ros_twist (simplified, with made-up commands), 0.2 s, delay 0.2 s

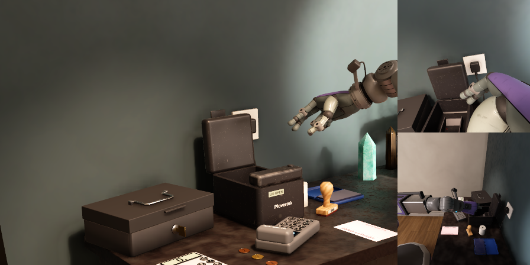R 546 -514 217, 66 41 -62, 55 -83 4, 66, tips 15 7 122, 24 88 123, 6 88 123, -9 32 78, -18 32 71. Camera 455 1037 492, 21 -96 -18, -98 -21 -5

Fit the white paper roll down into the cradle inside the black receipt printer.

twist: {linear: {x: -0.106, y: -0.206, z: -0.067}, angular: {x: 0.09, y: -0.07, z: 0.08}}
gripper: {position: 0.066}
thumb: {thumb_x: 0.000, thumb_y: 0.000, thumb_z: 0.000}
index: {index_x: 0.000, index_y: 0.000, index_z: 0.000}
middle: {middle_x: 0.000, middle_y: 0.000, middle_z: 0.000}
ring: {ring_x: 0.000, ring_y: 0.000, ring_z: 0.000}
little: {little_x: 0.000, little_y: 0.000, little_z: 0.000}
